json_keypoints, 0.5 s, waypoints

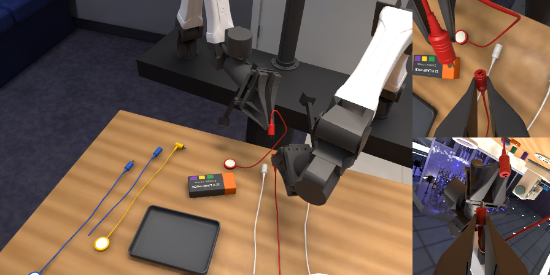R 367 93 964, 59 81 0, -75 54 -39, 13. L 397 136 908, -16 -51 -85, -67 69 -28, 13. Camera 939 257 1506, -62 -34 -71, -48 88 -1
{"right": {"points": [295.9, -4.2, 964.3, 378.8, 83.9, 970.6, 354.4, 101.7, 957.9]}, "left": {"points": [416.2, 196.8, 1009.5, 385.6, 147.1, 903.3, 407.7, 124.5, 912.7]}}

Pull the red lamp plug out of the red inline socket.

{"right": {"points": [309.1, -37.5, 972.5, 374.6, 63.5, 977.9, 359.3, 71.6, 963.1]}, "left": {"points": [378.3, 155.6, 968.9, 376.8, 146.6, 848.7, 385.6, 125.5, 852.4]}}
